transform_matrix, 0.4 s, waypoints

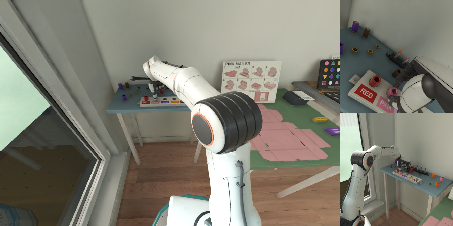R 686 352 46, 5 1 -100, 98 17 5, 9, tips 22 45 176, 23 87 178, 9 64 89, -14 61 79, -31 59 72. Base. Camera 24 169 515, 73 10 -67, 13 -99 0
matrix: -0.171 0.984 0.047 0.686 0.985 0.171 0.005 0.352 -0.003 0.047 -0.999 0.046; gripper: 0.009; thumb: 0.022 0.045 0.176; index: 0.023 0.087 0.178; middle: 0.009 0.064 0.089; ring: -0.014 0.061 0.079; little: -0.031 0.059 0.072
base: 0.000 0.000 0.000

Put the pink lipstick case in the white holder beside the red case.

matrix: -0.170 0.985 0.038 0.686 0.985 0.169 0.015 0.352 0.008 0.040 -0.999 0.045; gripper: 0.020; thumb: 0.022 0.036 0.176; index: 0.022 0.096 0.178; middle: 0.009 0.062 0.093; ring: -0.014 0.059 0.082; little: -0.030 0.057 0.075
